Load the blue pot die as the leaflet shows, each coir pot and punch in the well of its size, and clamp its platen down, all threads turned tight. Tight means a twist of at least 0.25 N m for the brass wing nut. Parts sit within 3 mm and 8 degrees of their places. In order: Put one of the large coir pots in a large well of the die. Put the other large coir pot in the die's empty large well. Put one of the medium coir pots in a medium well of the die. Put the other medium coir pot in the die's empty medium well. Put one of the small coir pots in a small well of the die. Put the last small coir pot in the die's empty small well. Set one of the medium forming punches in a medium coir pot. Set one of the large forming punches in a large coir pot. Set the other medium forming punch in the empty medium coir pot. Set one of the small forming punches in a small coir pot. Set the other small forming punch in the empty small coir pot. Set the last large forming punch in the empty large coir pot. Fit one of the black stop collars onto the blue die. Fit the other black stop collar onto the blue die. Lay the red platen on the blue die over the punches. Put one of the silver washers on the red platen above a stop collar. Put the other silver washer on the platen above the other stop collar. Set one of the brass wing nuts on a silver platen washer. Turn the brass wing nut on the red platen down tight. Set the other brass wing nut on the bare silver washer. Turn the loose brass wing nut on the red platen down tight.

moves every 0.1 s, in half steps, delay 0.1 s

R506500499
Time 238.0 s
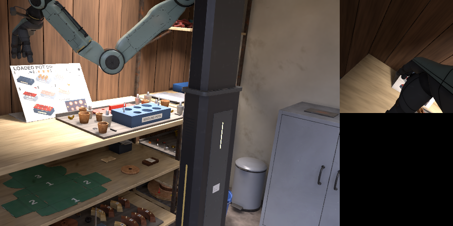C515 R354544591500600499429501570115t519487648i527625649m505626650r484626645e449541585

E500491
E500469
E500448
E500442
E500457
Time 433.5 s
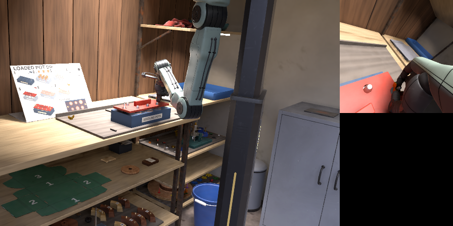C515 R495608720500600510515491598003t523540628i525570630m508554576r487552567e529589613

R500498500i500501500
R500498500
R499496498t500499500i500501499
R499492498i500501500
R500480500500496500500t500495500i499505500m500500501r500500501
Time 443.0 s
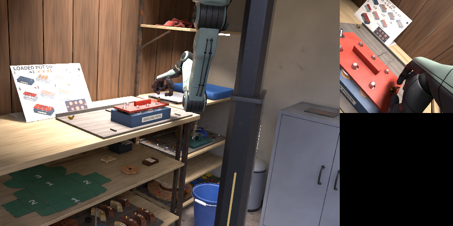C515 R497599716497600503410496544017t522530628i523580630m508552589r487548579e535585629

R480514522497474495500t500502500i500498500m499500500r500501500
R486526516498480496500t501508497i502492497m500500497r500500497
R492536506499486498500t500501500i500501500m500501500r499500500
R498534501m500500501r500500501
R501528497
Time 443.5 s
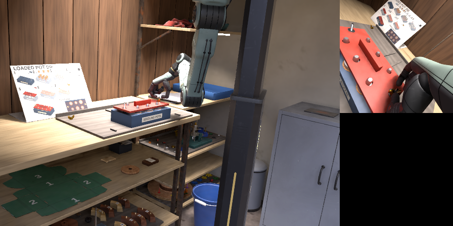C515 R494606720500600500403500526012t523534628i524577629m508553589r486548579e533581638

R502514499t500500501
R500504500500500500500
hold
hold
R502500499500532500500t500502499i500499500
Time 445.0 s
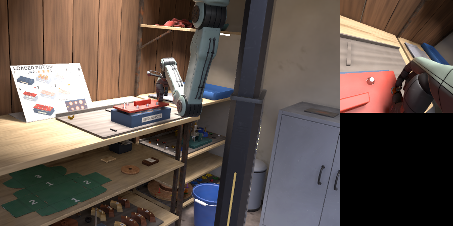C515 R494609719500600499497501600007t519537628i524574630m508552586r487549576e530588617

R500498496502576499500m500500496r500500497
R500498496499578498500m500500496r500500497
R501500497499578498500m500500496r500501497
R501500497500558500500m500500496r500501497
R503498496500528500500
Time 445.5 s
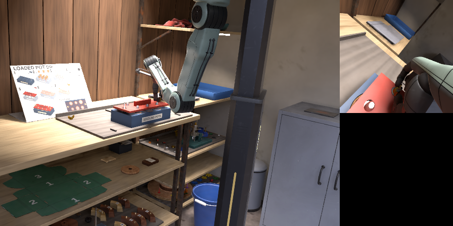C515 R494608719500600500561500579007t515537628i525573631m508552580r487549571e521585624

Rt508507497i500492496m500501497r500501497
R503500496
R501498497500500500500
Rt509507498m500501499r499501499
hold
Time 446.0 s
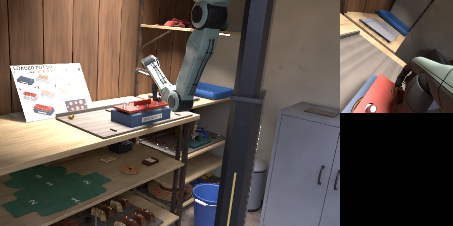C515 R494608719500600500564500577007t514538628i525573631m508554576r487551568e519584625

hold
hold
R501498497500500500500
hold
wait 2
R501500497500498500500t507507497m500500501
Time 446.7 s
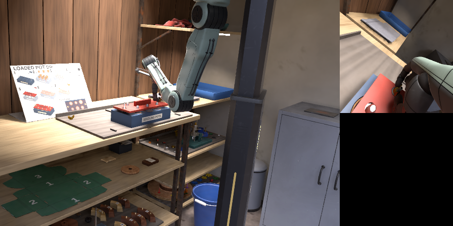C515 R494608719500600500563500578008t514537628i525574631m508554575r486551567e520584625

R503500496500486500500t507503499i500497498m500499504r501499504
R503500496500478500500t506497501i499504499m500499507r501499507
R503498496500476500500t505494501i498507500m500498510r501497511
R501498497500476500500t506494501i498508500m500499509
R502500499500474500500t506495500i498507500m500500507r500499505
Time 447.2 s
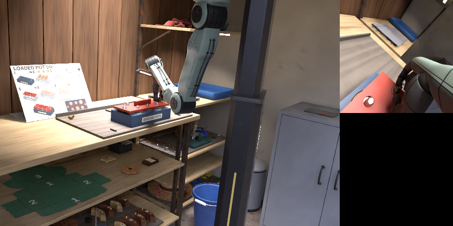C515 R494608719500600500550500586011t518535629i524577630m508553583r487549575e522586622

R502500499501472502500t505497500
R500496500501474502500t501500500i499500500
R500478500500484500500t499501500i500498500
R497460499
R481446494t499501500
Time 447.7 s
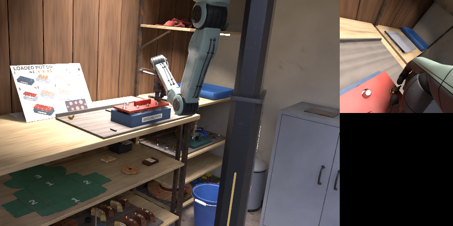C515 R495607719500600500530500595018t523530629i523582630m508553590r487548580e525587620

R462444483500498500500
R436456472500494500500
R413474461500492500500
R401484456500492500500
R400492454500492500500
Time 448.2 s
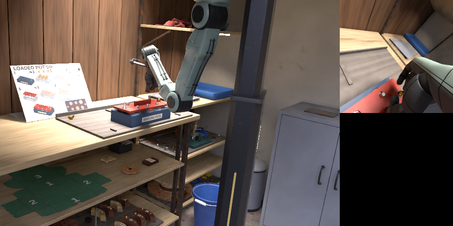C515 R478594712500600501526499597017t522531629i523581630m508553590r487548580e518585623

R401496456500492500500
R401498456498492501500
R401498456498490501500
R401498456498488501500
R401500456500490500500
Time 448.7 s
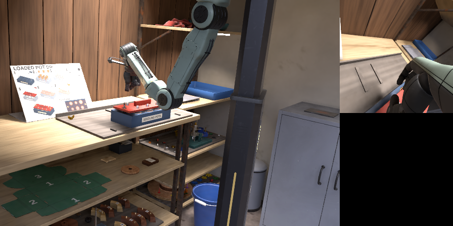C515 R450593699501600501517499598017t522531629i523581630m508553590r487548580e506582622

R401500456501490502500
R401500456499488503500
R402500458499488503500
R402500458501490502500
R401504456501490502500
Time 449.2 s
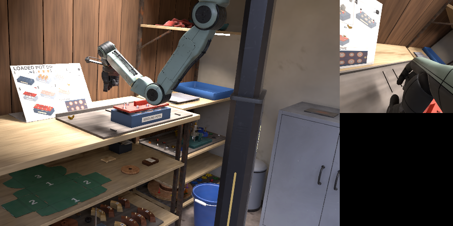C515 R422593687501600501507499600017t522531629i523581630m508553590r487548580e493577620

R401510456498490501500
R404516457498490501500
R407526458501490502500
R410538461501490502500
R422554466501492502500
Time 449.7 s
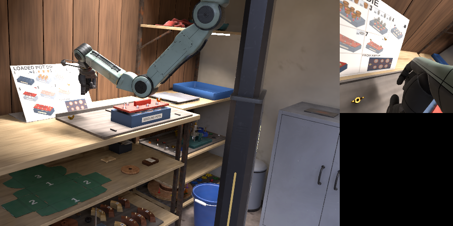C515 R395598675501600501498499600017t522531629i523581630m508553590r487548580e478568617

R437566474499494503500
R460570482499494503500
R479566490
R494556496501496502500
R498542501
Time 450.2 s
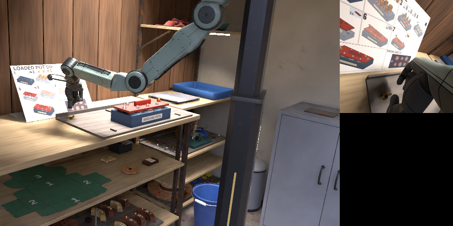C515 R383616670501600501493499600017t522531629i523581630m508553590r487548580e471563615

R501524502
hold
hold
hold
R500514500
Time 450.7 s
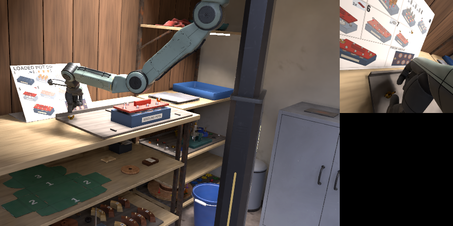C515 R383620670501600501492499600017t522531629i523581630m508553590r487548580e472564615

R500530500
R500538500
R500538500
R500532500
R500524500
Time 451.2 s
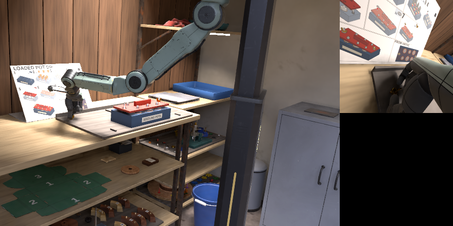C515 R382629670501600501492499600017t522531629i523581630m508553590r487548580e471563615

R499512498
hold
R502502499
hold
Rt500501500i500499501
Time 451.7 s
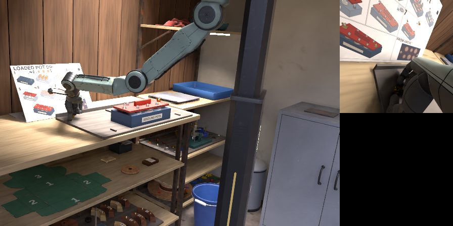C515 R382631670500600501492499600017t522531629i523581630m508553590r487548580e471563615

Rt500504500i500496501
Ri501495500
Rt500504500i501495500
Ri501495500
Rt500502500i500495500
Rt500502500i500495500
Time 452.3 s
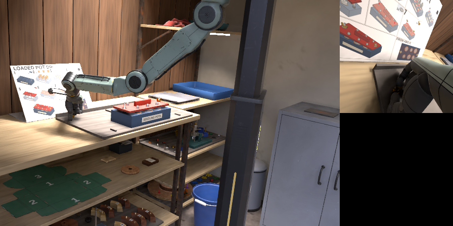C515 R383631670500600502492499600009t522536629i524575630m508553590r487548580e471563615

Rt500503500i500495501
Rt500503500i500498501
Rt500500499i500499499m500500499
Rt500502498i500498498m500500497r500500498
Rt501504497i501495497m500499496r500500496
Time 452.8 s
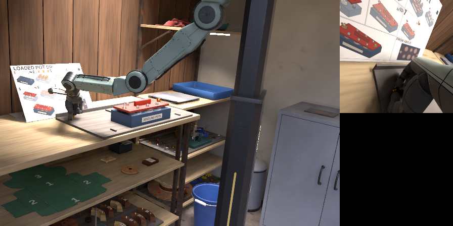C515 R383631670500600501492499600005t522538629i524571631m508553590r487548580e471563615

Ri501496498m500500496
Rt501505498i501495498m500500496r500500496
Rm500500496r500500497
Rt500505499m500500496r500500497
Rm500500496r500501497
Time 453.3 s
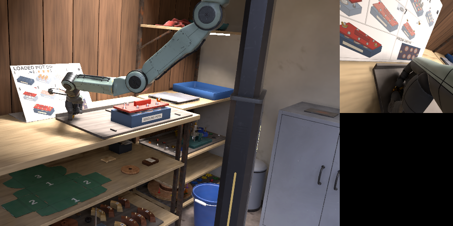C515 R383631670500600501492499600004t523539628i525570629m508552582r487549574e471563615

hold
R500490500m500500497r500501497e500490500
R500474500e500474500
R500458500i501495498m500501497r500501497e500462500
R500450500e502460499
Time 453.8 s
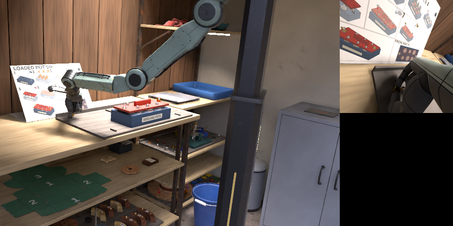C515 R382627670500600501492499600004t522539628i525570630m508553578r487550569e471560615

R500452500e502462499
R500460500m500501499r499501499e502462499
R499470498e500460500
R499486498t500502499i500497499r500501500e498470501
Ri500498500m500499502r500500502
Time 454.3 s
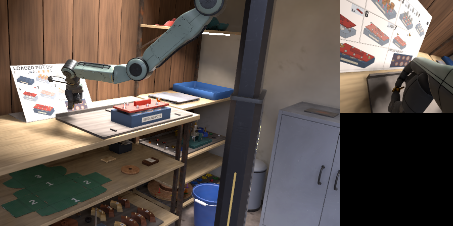C515 R382616670500600501492499600004t522539628i525570630m508554575r486551567e471549615

Rm500499504r500499503
Rm500499504r500499503
Ri500497498
R500496500
R500484500500498500500
